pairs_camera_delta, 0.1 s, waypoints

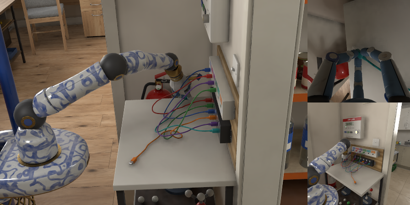R 151 -30 1838, 34 55 76, -48 80 -36, 9, tips 0 -10 144, 13 6 145, -13 5 146. Base. Camera 1763, -6 -88 -48

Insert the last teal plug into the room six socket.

position x=-1 y=-4 z=-2 rotation rx=+0.0 ry=-0.3 rz=+0.6 grip=-9 thumb thumb_x=+0 thumb_y=+1 thumb_z=+0 index index_x=-9 index_y=-1 index_z=-4 middle middle_x=+10 middle_y=-2 middle_z=-5 | base forward=+0 left=+0 turn_left=+0.0
